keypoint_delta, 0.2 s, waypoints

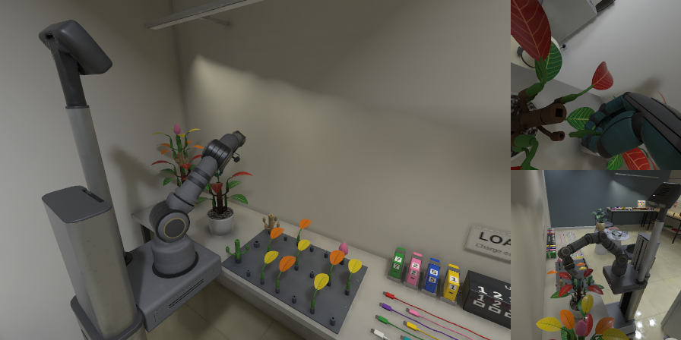R -196 421 1131, -3 96 29, -99 0 -12, 4, tips 13 31 104, 20 48 105, 5 47 104. Base. Camera 715, -1 34 94, 100 2 0

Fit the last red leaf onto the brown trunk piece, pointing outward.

R505508500487499501497499498t500505498i499496499m500498499 B500500500
